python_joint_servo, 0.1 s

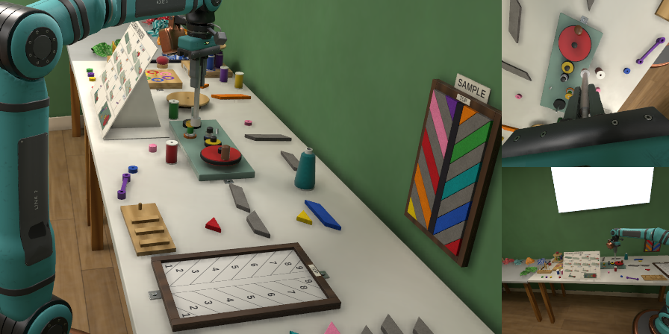R joints -22 -3 94 0 89 -84, 591 211 224, 0 0 -100, -96 -28 0, 13. Base. Camera -262 -1081 690, 58 71 -41, 80 -60 8
arm.servo_j([-0.379, -0.045, 1.636, 0.001, 1.546, -1.475])
arm.gripper.move(0.013)
base.move(0.000, 0.000, 0.000)

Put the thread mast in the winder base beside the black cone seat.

arm.servo_j([-0.407, 0.070, 1.518, 0.001, 1.551, -1.726])
arm.gripper.move(0.000)
